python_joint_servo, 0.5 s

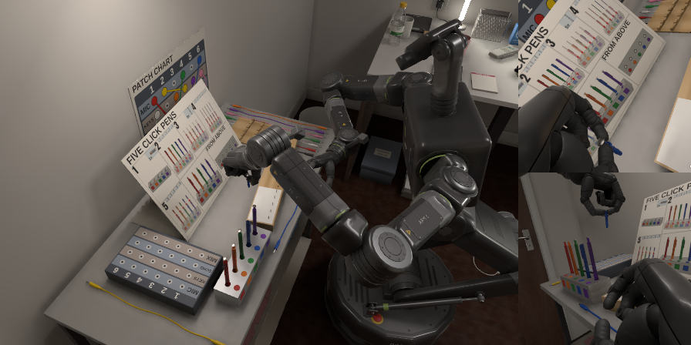R joints 80 34 -98 134 -23 -45 137, 375 112 855, 3 89 -45, 86 20 46, 4, tips 17 33 106, 18 61 108, 6 43 74, -10 40 66, -21 39 60. L joints 119 54 -83 92 104 -72 -5, 569 225 983, 0 -1 -100, -71 70 -1, 0, tips 18 -36 105, 19 -54 108, 6 -45 64, -10 -42 57, -22 -41 52. Torso joints 147. Base. Camera 442 915 1695, 10 -71 -70, -99 -14 0
right.servo_j([1.389, 0.591, -1.713, 2.347, -0.406, -0.792, 2.393])
right.gripper.move(0.004)
right.move_thumb(0.017, 0.033, 0.106)
right.move_index(0.018, 0.061, 0.108)
right.move_middle(0.006, 0.043, 0.074)
right.move_ring(-0.010, 0.040, 0.066)
right.move_little(-0.021, 0.039, 0.060)
left.servo_j([2.070, 0.946, -1.440, 1.599, 1.808, -1.264, -0.079])
left.gripper.move(0.000)
left.move_thumb(0.018, -0.036, 0.105)
left.move_index(0.019, -0.054, 0.108)
left.move_middle(0.006, -0.045, 0.064)
left.move_ring(-0.010, -0.042, 0.057)
left.move_little(-0.022, -0.041, 0.052)
torso.move(0.147)
base.move(0.000, 0.000, 0.000)

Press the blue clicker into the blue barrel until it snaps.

right.servo_j([1.385, 0.592, -1.714, 2.343, -0.411, -0.788, 2.395])
right.move_thumb(0.018, 0.033, 0.107)
right.move_middle(0.006, 0.044, 0.074)
left.servo_j([2.030, 1.054, -1.381, 1.400, 2.009, -1.452, -0.599])
left.move_thumb(0.018, -0.039, 0.104)
left.move_index(0.020, -0.051, 0.106)
left.move_ring(-0.010, -0.043, 0.057)
left.move_little(-0.021, -0.040, 0.053)
torso.move(0.148)
